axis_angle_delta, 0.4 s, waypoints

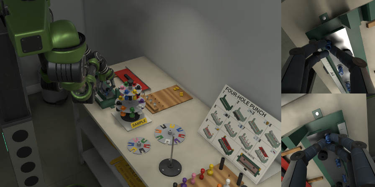R 424 280 879, -4 -1 -100, -98 19 4, 1, tips 0 -10 145, 12 11 147, -12 3 145. L 403 507 879, -4 5 -100, 90 -43 -6, 2, tips 0 11 145, 12 -11 146, -12 -4 145. Base. Camera -179 -1232 2038, 39 71 -58, 88 -47 2

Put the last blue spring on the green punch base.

right position: 0.0 0.0 0.0; gripper: 0.8; thumb: 0.0 -0.5 0.0; index: 0.0 0.4 0.0; middle: 0.0 0.4 0.0
left position: 0.0 0.0 0.0; gripper: 0.9; thumb: 0.0 0.4 0.0; index: 0.0 -0.4 0.0; middle: 0.0 -0.4 0.0
base: 0.0 0.0 0.0
